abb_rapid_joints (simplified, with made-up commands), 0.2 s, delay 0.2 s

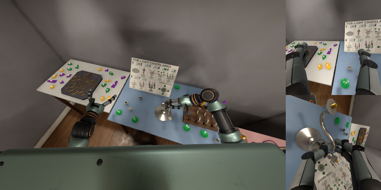R joints -7 32 120 70 -88 -60, 393 -187 991, 11 65 -75, 11 74 66, 3, tips 0 -10 145, 12 10 146, -12 9 147. L joints -36 13 136 0 -24 91, 451 243 1062, 97 -8 -25, -12 -98 -17, 126, tips 0 75 145, 12 -74 147, -12 -74 147. Torso joints 819. Base. Camera 121 -2 1567, 54 -1 -84, -2 -100 0
T_ROB_R: MoveAbsJ [-7.2,31.9,119.6,69.8,-87.7,-60.0], v10, fine, tool0;
T_ROB_R: g_MoveTo 2.9;
T_ROB_R: Set_thumb [0.0,-10.4,144.5];
T_ROB_R: Set_index [11.5,10.0,146.1];
T_ROB_R: Set_middle [-11.5,9.2,146.8];
T_ROB_L: MoveAbsJ [-35.7,12.6,136.1,0.0,-24.3,90.6], v10, fine, tool0;
T_ROB_L: g_MoveTo 126.1;
T_ROB_L: Set_thumb [0.0,75.1,145.5];
T_ROB_L: Set_index [11.5,-74.1,146.5];
T_ROB_L: Set_middle [-11.5,-74.1,146.5];
Set_torso [819.2];
Set_base [0.0,0.0,0.0];

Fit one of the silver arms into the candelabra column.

T_ROB_R: MoveAbsJ [-8.0,32.0,119.7,69.4,-86.5,-60.4], v20, fine, tool0;
T_ROB_R: g_MoveTo 0.0;
T_ROB_R: Set_thumb [0.0,11.2,132.6];
T_ROB_R: Set_index [11.5,-7.6,137.5];
T_ROB_R: Set_middle [-11.5,-10.7,136.9];
T_ROB_L: Set_thumb [0.0,75.2,145.4];
Set_base [0.0,0.2,0.0];
